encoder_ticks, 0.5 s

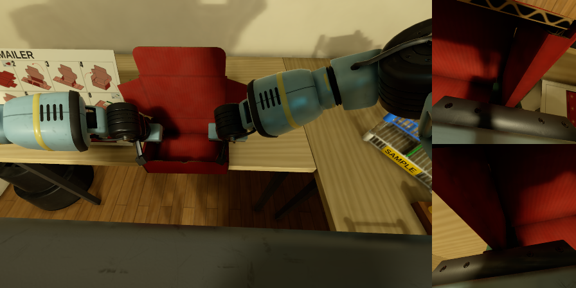R joints 121 6 -127 93 -115 54 -80, 538 -19 828, 43 0 -90, -2 100 0, 10. L joints 107 47 -109 110 -128 62 -103, 526 231 826, 41 1 -91, -1 100 1, 9. Torso joints 434. Base. Head 2 56. Camera 168 2 1333, 57 2 -82, 4 -100 0
3425,2115,602,3108,744,2665,1140,10,3260,2586,812,3298,589,2756,874,9,434,0,0,2048,2073,2681

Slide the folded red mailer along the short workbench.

3407,2105,594,3087,730,2658,1146,9,3249,2586,807,3300,553,2743,889,4,433,0,0,2048,2073,2681
